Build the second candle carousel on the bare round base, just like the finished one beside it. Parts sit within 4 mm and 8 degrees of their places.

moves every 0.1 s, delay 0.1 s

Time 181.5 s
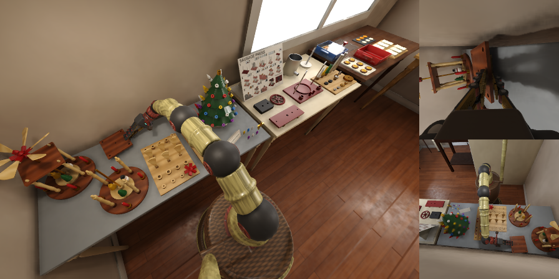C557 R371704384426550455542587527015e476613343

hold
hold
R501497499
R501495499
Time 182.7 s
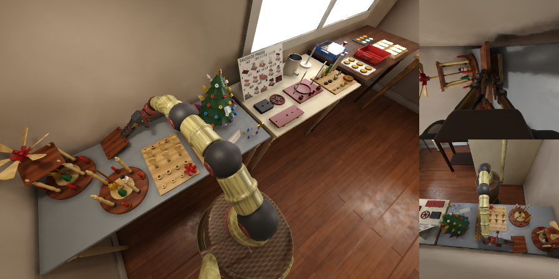C557 R369696383426550455542587526011e476608342

R496483496
R497482496
R499479498
R500479499
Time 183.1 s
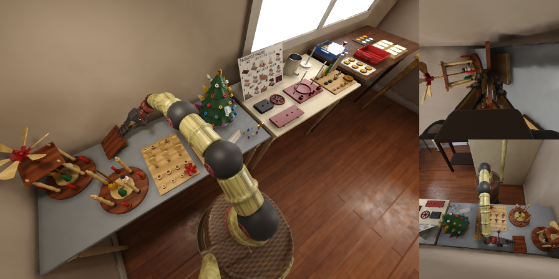C557 R368690382426550455543586526010e476604340

hold
R502495499
hold
hold
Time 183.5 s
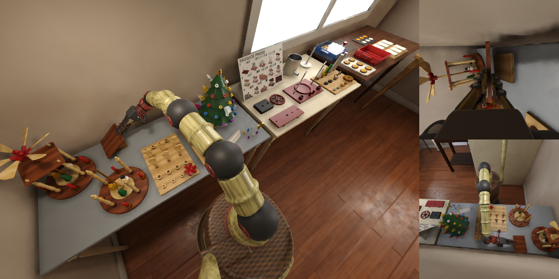C557 R367686382426550455543586526009e476601340

R501497499
hold
R501497498
hold
R501497499
hold
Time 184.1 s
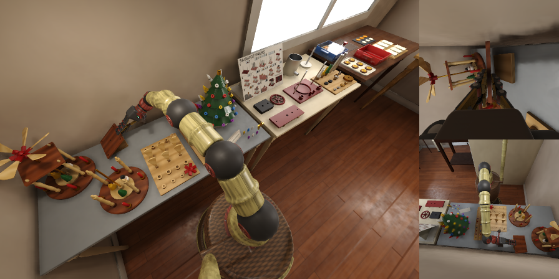C557 R367686382426550455543586526009e477601339

hold
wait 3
R502496499
R501494499
R501490499
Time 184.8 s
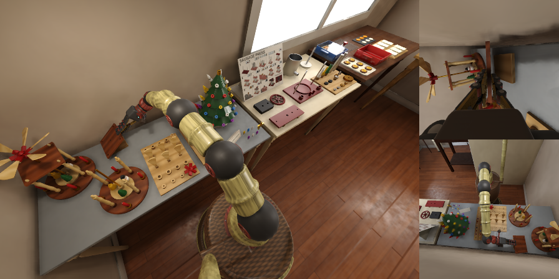C557 R367686382426550455543586526009e477601339

R501486499
R502482499
R502480499
R502476499
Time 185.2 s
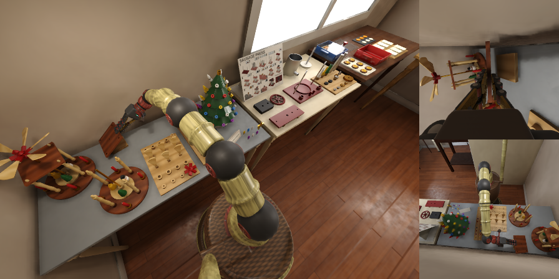C557 R367681382426550455543586526009e477598339

R501472499
R501469499
R502469499
R502468499
